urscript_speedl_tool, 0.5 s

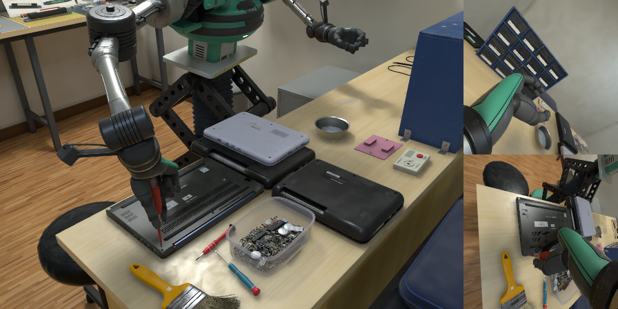R -147 486 595, 16 96 -21, -6 23 97, 10, tips 16 33 124, 23 59 126, 6 56 125, -10 44 56, -22 42 51. L 365 377 1313, -19 2 -98, -98 3 20, 42, tips 15 -18 124, 23 -75 126, 6 -75 125, -10 -40 66, -21 -39 60. Base. Camera 584, -1 51 86, 100 2 0

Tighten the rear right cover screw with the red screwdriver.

speedl(in_tool([0.002, -0.002, 0.001, -0.25, -0.45, -1.96]), a=5) # right
rq_move(253) # right
set_thumb([0.000, 0.000, 0.000]) # right
set_index([0.000, 0.000, 0.000]) # right
set_middle([0.000, 0.000, 0.000]) # right
set_ring([0.000, 0.000, 0.000]) # right
set_little([0.000, 0.000, 0.000]) # right
speedl(in_tool([0.000, 0.000, 0.000, 0.00, 0.00, 0.00]), a=5) # left
rq_move(143) # left
set_thumb([0.000, 0.000, 0.000]) # left
set_index([0.000, 0.000, 0.000]) # left
set_middle([0.000, 0.000, 0.000]) # left
set_ring([0.000, 0.000, 0.000]) # left
set_little([0.000, 0.000, 0.000]) # left
set_base([0.000, 0.000, 0.000])
